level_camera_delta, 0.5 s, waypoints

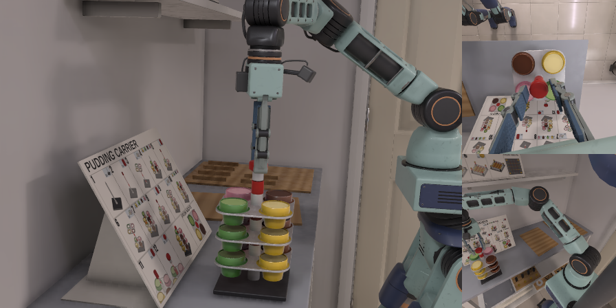R 61 215 1007, -1 100 0, 6 0 -100, 47. Base. Camera 474, 1 20 98, 100 -3 0

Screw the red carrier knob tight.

R500500501500500500481 B500500500
